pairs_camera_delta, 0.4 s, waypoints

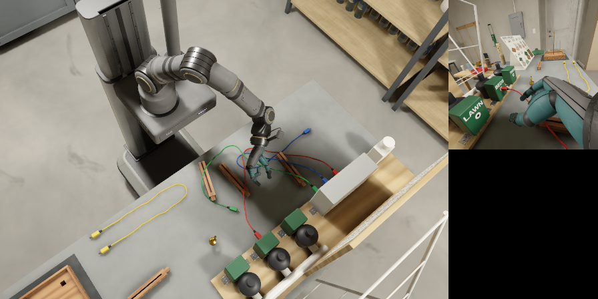R 132 101 1319, 44 86 26, -82 51 -28, 19, tips 13 17 105, 12 61 105, 5 36 62. Base. Camera 1350, 4 -43 -90

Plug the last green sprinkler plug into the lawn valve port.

position x=-119 y=+45 z=+3 rotation rx=+5.6 ry=-16.4 rz=-22.8 grip=+1 thumb thumb_x=+0 thumb_y=+0 thumb_z=+0 index index_x=+0 index_y=+0 index_z=+0 middle middle_x=+0 middle_y=+0 middle_z=+0 | base forward=+0 left=+0 turn_left=+0.0
